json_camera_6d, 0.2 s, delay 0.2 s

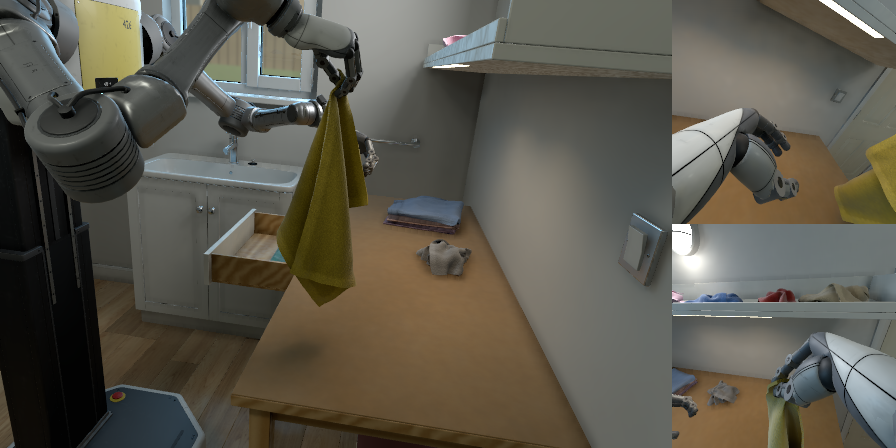R 13 -256 825, 19 56 81, 97 2 -24, 0, tips 18 45 134, 27 57 136, 4 53 136, -11 46 129. L 47 -153 1181, -9 81 -58, -100 -9 2, 43, tips 14 -21 134, 24 -80 135, 6 -80 135, -12 -81 131. Base. Camera 1363, 8 -94 -33
{"right": {"position": [0.013, -0.256, 0.825], "rotation": [0.150, -0.828, 0.540, 0.970, 0.017, -0.243], "gripper": 0.000, "thumb": [0.018, 0.045, 0.134], "index": [0.027, 0.057, 0.136], "middle": [0.004, 0.053, 0.136], "ring": [-0.011, 0.046, 0.129]}, "left": {"position": [0.047, -0.153, 1.181], "rotation": [0.035, -0.577, -0.816, -0.995, -0.094, 0.023], "gripper": 0.043, "thumb": [0.014, -0.021, 0.134], "index": [0.024, -0.080, 0.135], "middle": [0.006, -0.080, 0.135], "ring": [-0.012, -0.081, 0.131]}, "base": [0.000, 0.000, 0.000]}

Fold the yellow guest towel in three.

{"right": {"position": [0.010, -0.256, 0.825], "rotation": [0.103, -0.834, 0.542, 0.984, 0.004, -0.180], "gripper": 0.000, "thumb": [0.022, 0.079, 0.117], "index": [0.020, 0.037, 0.126], "middle": [0.006, 0.041, 0.129], "ring": [-0.011, 0.047, 0.129]}, "left": {"position": [0.046, -0.152, 1.172], "rotation": [0.024, -0.596, -0.803, -0.993, -0.106, 0.049], "gripper": 0.043, "thumb": [0.013, -0.021, 0.134], "index": [0.024, -0.081, 0.136], "middle": [0.006, -0.080, 0.135], "ring": [-0.012, -0.081, 0.131]}, "base": [0.000, 0.000, 0.000]}
